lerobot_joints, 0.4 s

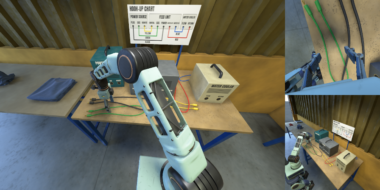R joints -38 46 15 80 -13 56 -41, 425 432 74, 0 0 -100, 99 12 0, 94. Torso joints 345. Base. Camera 0 143 662, 69 7 -72, 10 -100 0
{"j1.pos": -37.9, "j2.pos": 46.5, "j3.pos": 15.2, "j4.pos": 79.6, "j5.pos": -13.3, "j6.pos": 56.0, "j7.pos": -41.0, "grip.pos": 68, "t1.pos": 345.1, "forward.pos": 0.0, "left.pos": 0.0, "turn_left.pos": 0.0}

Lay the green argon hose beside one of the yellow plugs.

{"j1.pos": -38.5, "j2.pos": 50.0, "j3.pos": 14.5, "j4.pos": 81.4, "j5.pos": -14.3, "j6.pos": 50.7, "j7.pos": -40.0, "grip.pos": 68, "t1.pos": 345.1, "forward.pos": 0.0, "left.pos": 0.0, "turn_left.pos": 0.0}
